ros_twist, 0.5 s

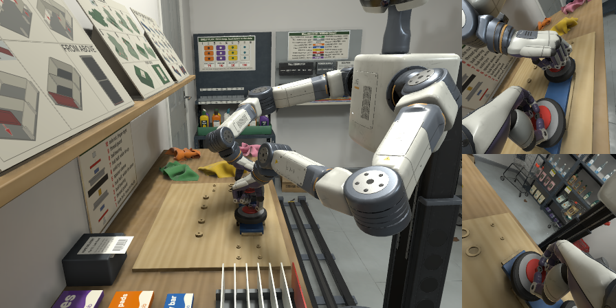R 466 -81 67, 0 1 -100, -95 -31 0, 5, tips 18 33 106, 18 62 107, 7 44 74, -10 40 66, -22 39 59. L 475 66 67, -1 0 -100, -67 74 0, 4, tips 18 -33 106, 18 -60 107, 7 -43 74, -10 -40 66, -21 -39 59. Base. Camera 550 966 522, -2 -96 -29, -100 3 -2

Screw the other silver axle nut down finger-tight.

right_twist: {linear: {x: 0.000, y: 0.000, z: -0.001}, angular: {x: 0.00, y: 0.00, z: 0.04}}
right_gripper: {position: 0.005}
right_thumb: {thumb_x: 0.000, thumb_y: -0.010, thumb_z: 0.000}
right_index: {index_x: 0.001, index_y: -0.014, index_z: 0.000}
right_middle: {middle_x: 0.000, middle_y: 0.000, middle_z: 0.000}
right_ring: {ring_x: 0.000, ring_y: 0.000, ring_z: 0.000}
right_little: {little_x: 0.000, little_y: 0.000, little_z: 0.000}
left_twist: {linear: {x: 0.000, y: 0.002, z: 0.001}, angular: {x: -0.01, y: 0.00, z: 0.04}}
left_gripper: {position: 0.000}
left_thumb: {thumb_x: 0.003, thumb_y: -0.021, thumb_z: -0.012}
left_index: {index_x: 0.005, index_y: 0.024, index_z: -0.013}
left_middle: {middle_x: 0.000, middle_y: 0.000, middle_z: -0.006}
left_ring: {ring_x: 0.000, ring_y: 0.000, ring_z: -0.004}
left_little: {little_x: 0.001, little_y: -0.002, little_z: -0.005}
cmd_vel: {linear: {x: 0.000, y: 0.000}, angular: {z: 0.000}}
